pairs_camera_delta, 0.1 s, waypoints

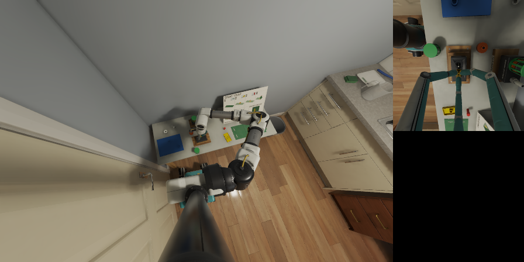R 35 45 1151, 0 36 93, 27 -90 35, 7, tips 0 -9 199, 8 6 199, -9 6 199. Camera 1211, 0 -36 -93

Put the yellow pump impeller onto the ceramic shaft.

position x=-5 y=+5 z=+7 rotation rx=+0.2 ry=-0.1 rz=+0.1 grip=-7 thumb thumb_x=+0 thumb_y=+14 thumb_z=-5 index index_x=-15 index_y=-11 index_z=-7 middle middle_x=+15 middle_y=-12 middle_z=-7
